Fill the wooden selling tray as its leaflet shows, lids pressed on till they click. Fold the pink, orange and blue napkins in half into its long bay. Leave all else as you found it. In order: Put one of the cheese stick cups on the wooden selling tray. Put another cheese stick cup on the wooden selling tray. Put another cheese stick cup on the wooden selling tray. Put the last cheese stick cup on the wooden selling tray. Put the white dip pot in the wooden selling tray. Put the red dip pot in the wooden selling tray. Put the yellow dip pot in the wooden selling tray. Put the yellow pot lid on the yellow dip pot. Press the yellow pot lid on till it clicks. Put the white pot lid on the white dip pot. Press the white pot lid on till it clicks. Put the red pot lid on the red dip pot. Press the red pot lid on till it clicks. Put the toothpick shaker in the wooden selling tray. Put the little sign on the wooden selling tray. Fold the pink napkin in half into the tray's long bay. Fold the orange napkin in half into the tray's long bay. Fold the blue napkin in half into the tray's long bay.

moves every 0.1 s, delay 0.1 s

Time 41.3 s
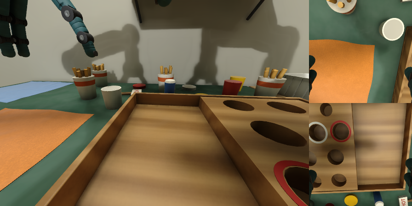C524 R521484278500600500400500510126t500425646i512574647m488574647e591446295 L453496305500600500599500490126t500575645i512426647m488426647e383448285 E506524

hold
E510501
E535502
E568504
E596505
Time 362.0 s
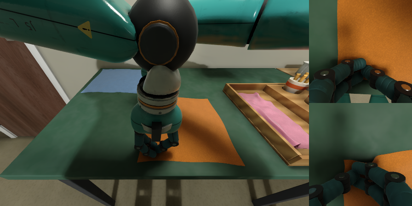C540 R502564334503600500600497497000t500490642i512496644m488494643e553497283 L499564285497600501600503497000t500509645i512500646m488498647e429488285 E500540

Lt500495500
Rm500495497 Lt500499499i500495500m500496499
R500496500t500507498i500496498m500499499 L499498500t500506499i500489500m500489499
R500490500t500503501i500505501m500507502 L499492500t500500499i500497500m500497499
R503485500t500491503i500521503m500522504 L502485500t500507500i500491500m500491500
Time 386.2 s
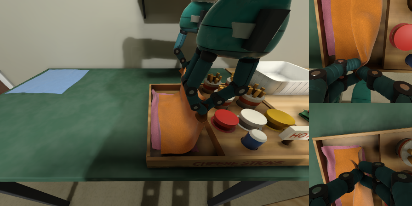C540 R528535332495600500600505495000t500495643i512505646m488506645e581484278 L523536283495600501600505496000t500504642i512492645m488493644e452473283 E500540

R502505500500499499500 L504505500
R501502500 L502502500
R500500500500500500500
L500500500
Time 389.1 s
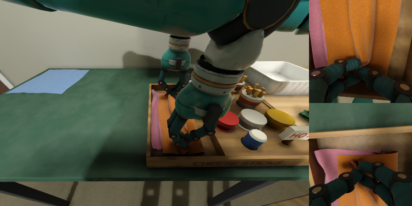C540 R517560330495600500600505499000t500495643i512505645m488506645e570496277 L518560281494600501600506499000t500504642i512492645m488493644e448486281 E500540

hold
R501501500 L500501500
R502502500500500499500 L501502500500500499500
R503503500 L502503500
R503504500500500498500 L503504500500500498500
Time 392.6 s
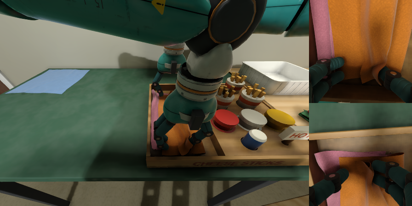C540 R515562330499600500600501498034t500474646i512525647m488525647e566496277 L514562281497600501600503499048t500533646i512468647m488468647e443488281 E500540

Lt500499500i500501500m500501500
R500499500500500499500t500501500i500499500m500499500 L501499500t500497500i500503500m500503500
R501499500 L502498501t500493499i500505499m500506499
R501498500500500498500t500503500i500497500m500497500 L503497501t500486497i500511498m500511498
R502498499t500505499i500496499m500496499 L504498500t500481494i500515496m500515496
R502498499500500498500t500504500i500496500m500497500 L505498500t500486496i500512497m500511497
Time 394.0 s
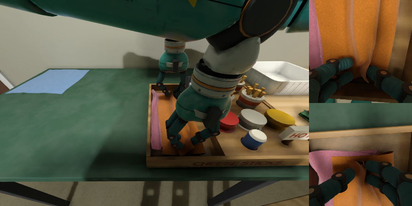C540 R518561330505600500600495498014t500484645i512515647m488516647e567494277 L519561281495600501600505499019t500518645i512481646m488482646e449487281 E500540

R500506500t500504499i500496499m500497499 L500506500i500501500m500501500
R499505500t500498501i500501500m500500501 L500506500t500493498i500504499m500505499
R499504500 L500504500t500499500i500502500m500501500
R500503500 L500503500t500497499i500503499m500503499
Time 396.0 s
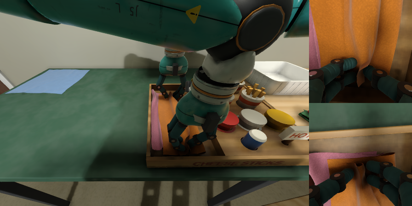C540 R518564330504600500600496498019t500481646i512517646m488517646e566496277 L519564281495600501600505499012t500514645i512485646m488486646e449489280 E500540

Lt500506501
Rt500496500i500503500m500503500 Lt500509500i500496500m500496500
Lt500508501
Lt500508501m500497500
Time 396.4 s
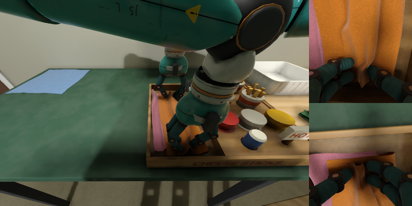C540 R518564330504600500600496498024t500478645i512518646m488519646e566496277 L519564281495600501600505499022t500521645i512481646m488482646e449489280 E500540

hold
Rt500496500i500504500m500504500 Lt500508501i500496500m500496500
hold
hold
Li500499500
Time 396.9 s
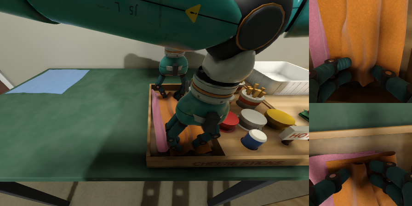C540 R518564330504600500600496498031t500474645i512522646m488522646e566496277 L519564281495600501600505499032t500526645i512478646m488478646e449489280 E500540

Lt500499500i500502500m500502500
Rt500505499i500496499m500496499 Lt500493498i500505499m500506499
Rt500510497i500493498m500492498 Lt500487497i500509498m500510498
Rt500514496i500490497m500490497 Lt500487496i500509497m500509497
Rt500510497i500492498m500493498 Lt500493499i500506499m500506499
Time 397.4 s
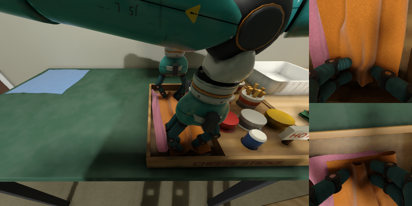C540 R518564330504600500600496498022t500480644i512519645m488519645e566496277 L519564281495600501600505499019t500519643i512483645m488484645e449489280 E500540

Rt500494503i500506502m500506502 Lt500498500m500502500
Lt500502502i500500501m500500501
Rt500491503 Li500499501m500499501
Lt500503501
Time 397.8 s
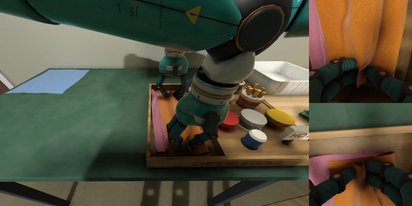C540 R518564330504600500600496498022t500480645i512519646m488519646e566496277 L519564281495600501600505499011t500515643i512487645m488487645e449489280 E500540

Rt500498500 Lt500502501i500499501m500499501
Rt500497500i500502500m500502500
Rm500502500 L498500500t500503501i500498501m500498501
R499501500t500497500i500503500m500503500 L497500500t500503501i500497501m500496501
R499501500500500501500t500497500 L496501500t500510501i500489501m500488501
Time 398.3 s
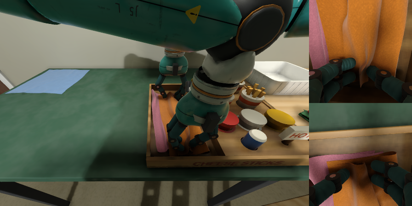C540 R518564330504600500600496498032t500475645i512524647m488524647e566496277 L518564281495600501600505499016t500518645i512485646m488485646e449489281 E500540

R499501500t500496500i500503500m500503500 L496501500t500503501i500495501m500495501
R499501500t500495500i500503500m500503500 L496501500t500511501i500489500m500489500
Rt500495500i500503500m500503500 L496501500t500506501i500497500m500497500
R499500500t500495500i500503500m500503500 L495501500t500513501i500491500m500491500
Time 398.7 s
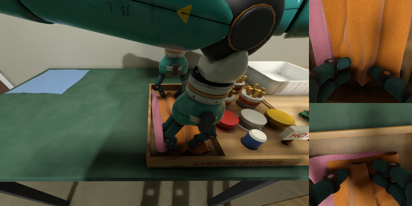C540 R517564330504600500600496498037t500472645i512526647m488527647e566496277 L517564281495600501600505499029t500523645i512478647m488478647e447488281 E500540

R499500500t500494501i500503500m500503500 L496501500t500508500i500498500m500498500
R498500500i500503500m500503500 L496501500t500513500i500493500m500491500
Rt500496501 L496502500t500511500i500493500m500491500
R499501500t500497500 L497502500t500509500i500492500m500490500
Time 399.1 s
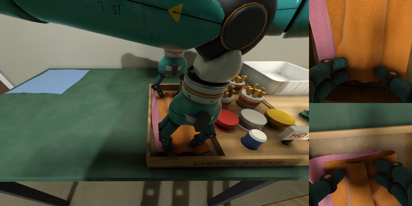C540 R517564330503600500600497498046t500467646i512530647m488530647e566496277 L515564281495600501600505499046t500535645i512472647m488472647e445488281 E500540

L499501500t500506500
Rt500499500 L500501500t500505500i500499500m500499500
Lt500494499i500507499m500507499
Rt500501500i500498500m500498500 Lt500485498i500512498m500513498
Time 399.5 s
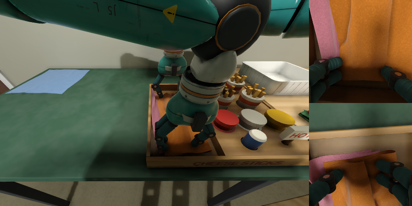C540 R517564330503600500600497498048t500466645i512531647m488531647e566496277 L514564281495600501600505499058t500540645i512466647m488465647e445488281 E500540

Rt500505499i500496499m500496499 Lt500480497i500515497m500515497
Rt500509499i500493499m500493499 Lm500512498
Rt500508499 Lt500492499i500507499
Li500504501m500504501
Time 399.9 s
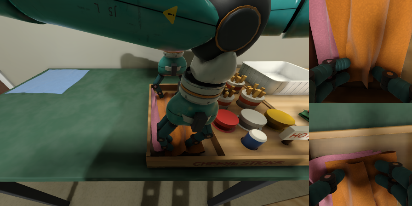C540 R516564330503600500600497498041t500469645i512528646m488528646e566496277 L514564281495600501600505499027t500523643i512479644m488478644e445488281 E500540

Ri500497500m500497500 Lt500500501
Lt500502502i500501502m500500502
hold
Rt500500501
Ri500500501 Lt500501501
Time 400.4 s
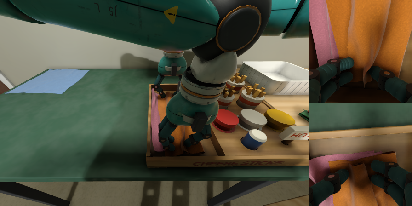C540 R516564330504600500600496498032t500474645i512523646m488523646e565496277 L514564281495600501600505499023t500522644i512483646m488481646e445488281 E500540

Rt500499501
R501500500t500498500i500502500m500502500 Lt500501501i500499500
R502500500i500503500m500504501 Lt500503501i500495500m500497500
R503501500t500493500i500509500m500510501 Lt500505501i500492501m500494501
Rt500497500i500505500m500505500 L499501500t500504501i500494501
R502500500t500492500i500508500m500508500 Lt500508501i500493500m500493500
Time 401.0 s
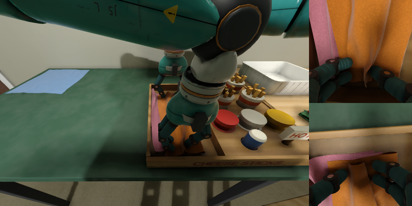C540 R517564330504600500600496498038t500471645i512526646m488526647e566496277 L514564281495600501600505499027t500523645i512479646m488479646e445488281 E500540

R502500500t500494501i500504500m500503500 Li500496500m500496500
R503501500t500492500i500505500m500505500 Lt500511501i500494500m500494500
R503501500t500493500i500504500 L500501500i500497500m500497500
Rt500493500m500503500 Lt500512501i500494500m500494500
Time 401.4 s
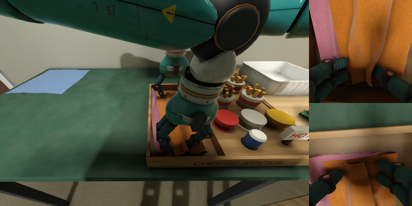C540 R518564330504600500600496498051t500465645i512533646m488533647e567496277 L514564281495600501600505499038t500528645i512473647m488473647e445488281 E500540

R502500500t500494500i500503500m500503500 Li500496500m500496500
R502500500 L499501500t500511500i500494500m500494500
R502500500t500496500i500504500m500504500 Lt500510500
R502497500 L500498500t500510500i500495500m500495500
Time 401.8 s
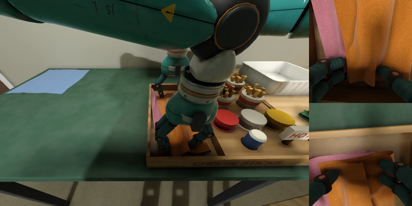C540 R519564330503600500600497498061t500458645i512536646m488536646e568496277 L514564281495600501600505499054t500538645i512467647m488467647e444488281 E500540

R501492500t500498501 L500493500t500507500i500496500
R500484501t500501500 L500485500t500503500
R500478500t500503500 L500478500t500495500
R500474500t500504500 L499474500t500493500
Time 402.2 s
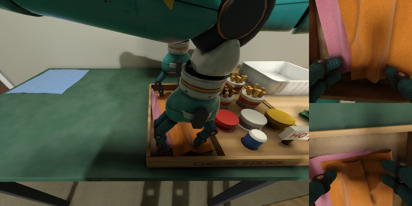C540 R519560330503600500600497499065t500456646i512539646m488539646e569494277 L514561281495600501600505499065t500546645i512464647m488463647e444486282 E500540

R500473500499500500500 L500473500t500493500
R500476500 L500476500
R500481500 L500481500
R500490499 L500489500
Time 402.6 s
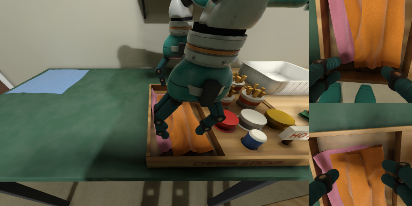C540 R520548330504600499600496498062t500460646i512539646m488539646e571488279 L514548281495600501600505499058t500539645i512463646m488463647e443479283 E500540

R500496500
hold
hold
R499503500 L497500501500499500500
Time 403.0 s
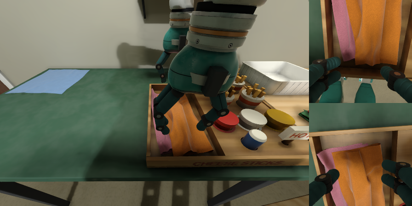C540 R520546330503600499600497498062t500460646i512539646m488539646e571487279 L514547281495600501600505499058t500538645i512463646m488463647e443479283 E500540

R498507500 L492499502500497500500
R497514499500500501500 L485498503500493499500
R496519499 L479497504501489499500
R496522499 L475496506501486499500
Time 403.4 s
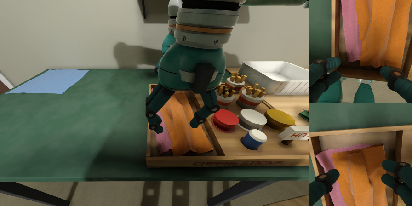C540 R519551330503600499600497498062t500460646i512539646m488539646e570489279 L509546282496600501600504506058t500538645i512463646m488463647e439478283 E500540

R497522500 L472496508500484499500
R498522500e495514496 L471497509500484498500
R499521500e496513496 L471497509500484498500
R500516500e498509497 L471498510500484499500
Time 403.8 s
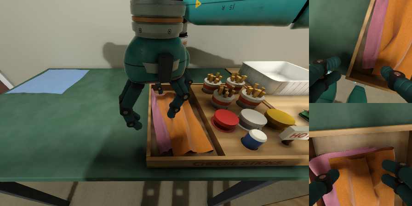C540 R517561329503600499600497498062t500460646i512539646m488539646e568495277 L496544286499600501595501532058t500538645i512463646m488463647e423478282 E500540

R500508500e499504498 L473498511500484499500
R501505499e500502498 L473500511500484500500
R502502500 L474500511500484500500
R504501501 L474501512500484500500
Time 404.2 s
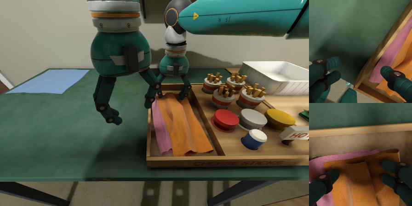C540 R518563330503600499600497499062t500460646i512539646m488539646e567496277 L484543291499600501584500554058t500538645i512463646m488463647e412477279 E500540

R506501500 L475502513500484500500
R506500501 L475501515500484500500
R506499501 L475502516500484500500
R506500501 L476503516500484500500
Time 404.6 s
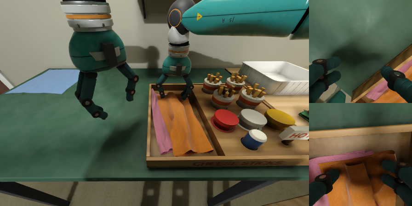C540 R520564330503600499600497498062t500460646i512539646m488539646e569496276 L474544296499600500571500571058t500538645i512463646m488463647e405477276 E500540

R506500500 L477503516500484500500
R505500500 L477504517500484500500
R503500500 L477504518500485500500
R501498500 L480504517500486500500
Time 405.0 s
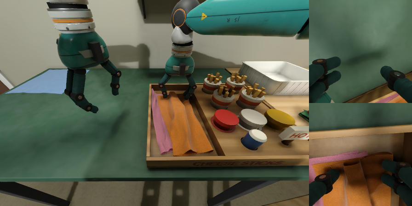C540 R522564330503600499600497498062t500460646i512539646m488539646e571496276 L463546304499600500550500587058t500538645i512463646m488463647e397477272 E500540

R500494500 L483504515501488501500
R500490499 L488503511501491501500
R500487497t500501500i500499500m500499500 L493502506500494500500
R500485494t500505500i500497500m500497500 L497501503
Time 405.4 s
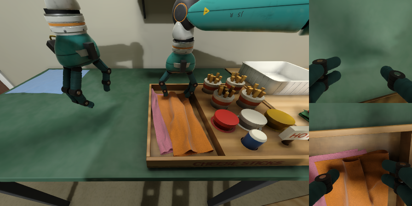C540 R522561329503600499600497498062t500460646i512539646m488539646e572495276 L458547309499600501537500593058t500538645i512463646m488463647e396477271 E500540

R499486491t500503500
R499488486i500498500m500498500
R499489483t500507499i500494500m500494500
R498492481t500505500i500495500m500495500
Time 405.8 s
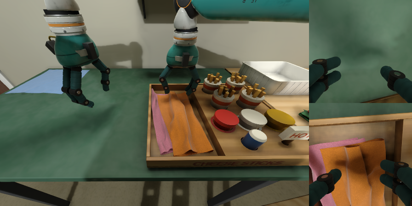C540 R522555325503600500600497498056t500463646i512537646m488536646e575494276 L457548309499600500536500593058t500538645i512463646m488463647e396477270 E500540

R498494481t500505500i500495500m500495500
R498496485t500504500i500495500m500495500
R499498490t500501500i500499500m500499500
R500500495t500506499i500495499m500495499
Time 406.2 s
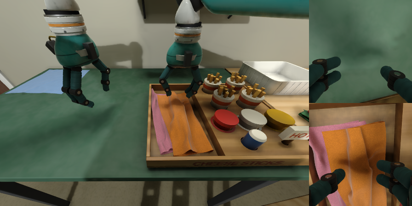C540 R521552318503600500600497498043t500470645i512530646m488530647e580494275 L457547309499600500536500593058t500538645i512463646m488463647e396477270 E500540

Rt500501500i500498500m500498500
Rt500505499i500496499m500496499
Rt500499501i500499501m500500501
hold
hold
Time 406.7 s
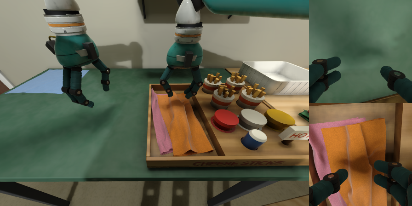C540 R521552317503600500600497498040t500471646i512528647m488528647e580494275 L457547309499600500536500593058t500538645i512463646m488463647e396477270 E500540

Rt500499500
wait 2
R499501502
R499504505t500499500i500501500
R499508507500500501500
R499512508500500502500
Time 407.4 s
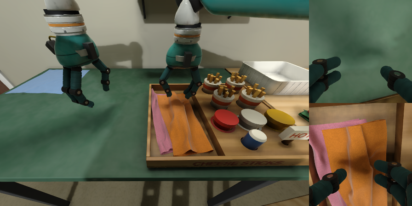C540 R521553319502600500600498498040t500471646i512528647m488528647e579494275 L457547309499600500536500593058t500538645i512463646m488463647e396477270 E500540

R499515508500500502500
R499515506500500502500
R499515503
R500515501
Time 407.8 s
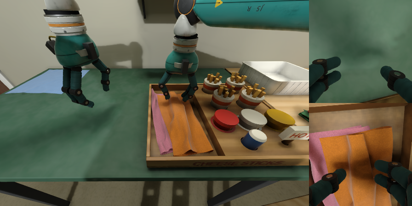C540 R520560321500600499600500498041t500470646i512528647m488528647e577497274 L457548309499600500536500593058t500538645i512463646m488463647e396477270 E500540

R500512500
R500507500
R500503500
Rt500497500i500503500m500503500
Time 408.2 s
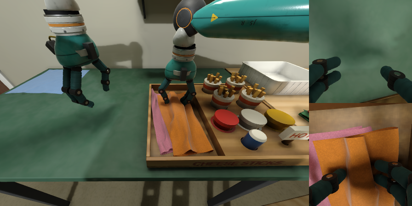C540 R520564321500600499600500498041t500470646i512529647m488528647e577498274 L457547309499600500536500593058t500538645i512463646m488463647e396477270 E500540

R498501500m500504500
R497501500t500497500i500505500m500505500
R498501500t500497500i500506499m500506499
R498501500500500501500t500496500i500506499m500506499
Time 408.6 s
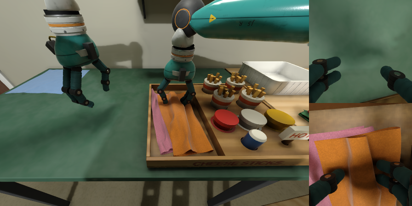C540 R519564321500600499600500499048t500467645i512532647m488532647e576498274 L457548309499600500536500593058t500538645i512463646m488463647e396477270 E500540

R498501500t500496500i500506500m500507500
R497500500t500496500i500507500m500508500
Rt500496500i500507500m500508500
R498501500t500495500i500508500m500508500
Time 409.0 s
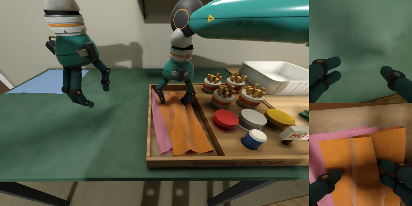C540 R518564321499600499600501499059t500463645i512539646m488539646e575499274 L457548309499600500536500593058t500538645i512463646m488463647e396477270 E500540

R498501500m500506500
R498500500
hold
R499500500i500501501m500501501
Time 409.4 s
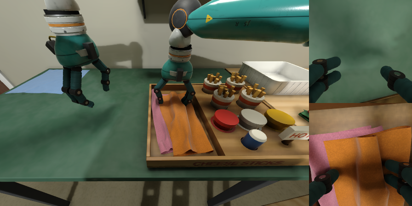C540 R518564321499600499600501498068t500459645i512544646m488544646e575499274 L457548309499600500536500593058t500538645i512463646m488463647e396477270 E500540

R499497500i500500501m500500501
R500492500i500499501m500499501
R500486501i500497500m500497500
R500482501i500496500m500496500
R500481500
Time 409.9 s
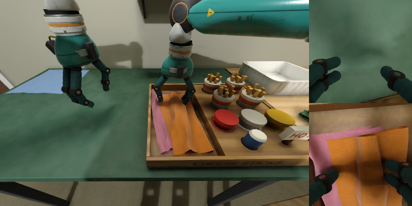C540 R517560322499600499600501498067t500459645i512543647m488543647e576496275 L457547309499600500536500593058t500538645i512463646m488463647e396477270 E500540

R500484499
R500491500
R500496500
Re500503499
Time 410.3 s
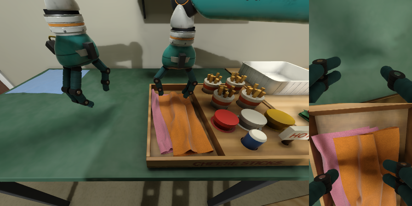C540 R517554321499600499600501498065t500459645i512541647m488541647e576494276 L457547309499600500536500593058t500538645i512463646m488463647e396477270 E500540

hold
R500501500
Rt500503500i500497500m500496500
R501502501t500504500m500497500
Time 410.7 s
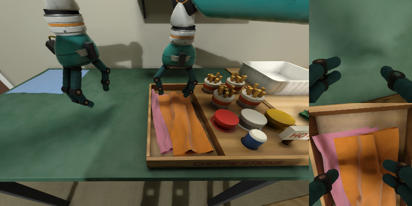C540 R517554322499600499600501498064t500459645i512540647m488541647e576495276 L457547309499600500536500593058t500538645i512463646m488463647e396477270 E500540

R504504503t500503500m500497500
R507507504500500499500t500505500i500495500m500495500
R509510505500500498500t500505500i500495500m500495500
R507513505500500497500t500505500i500495500m500495500
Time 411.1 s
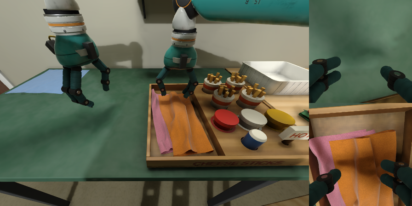C540 R520556323500600499600500499056t500463646i512536647m488536647e576495276 L457547309499600500536500593058t500538645i512463646m488463647e396477270 E500540

R504514503t500505500i500495500m500495500
R501514501t500501500i500499500m500499500
R500514500t500506499i500495499m500495499
R500511500t500502500i500497500m500497500
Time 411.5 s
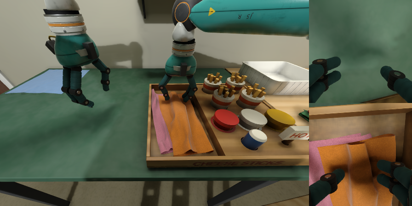C540 R521562324502600499600498499047t500468646i512532647m488532647e575497275 L457547309499600500536500593058t500538645i512463646m488463647e396477270 E500540

R500507500t500506499i500494499m500495499
R500503500t500499500i500499500m500500501
Rt500501500i500499500m500499500
Rt500499500i500501500m500501500
Rt500497500i500503500m500503500
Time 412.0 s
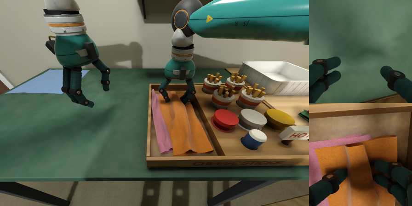C540 R521564324502600499600498499040t500471645i512528646m488529647e575498275 L457548309499600500536500593058t500538645i512463646m488463647e396477271 E500540

Rt500494500i500505500m500505500
Rt500494501
R501502500t500491501i500508500m500508500
Rt500492501
Rt500489501i500510501m500510501
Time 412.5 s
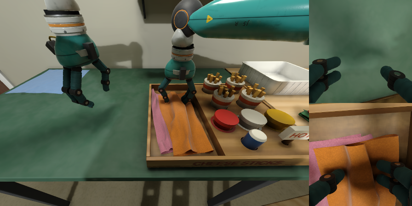C540 R521564324502600499600498499050t500467645i512534646m488533646e575498275 L457548309499600500536500593058t500538645i512463646m488463647e396477271 E500540

Rt500490501m500508501
Rt500488500m500510500
Rt500490500i500502500
Rt500491500
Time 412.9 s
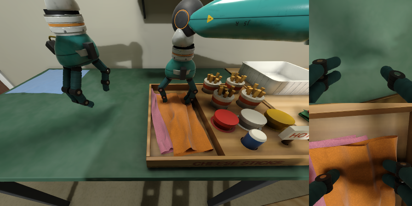C540 R521564324502600499600498499064t500459646i512541647m488541647e575498275 L457547309499600500536500593058t500538645i512463646m488463647e395477271 E500540

Rt500497500i500500499m500502500
Rt500508500i500495500m500493500
R500501500t500516499i500490499m500487500
R500497500500500500500t500521497i500487499m500484499
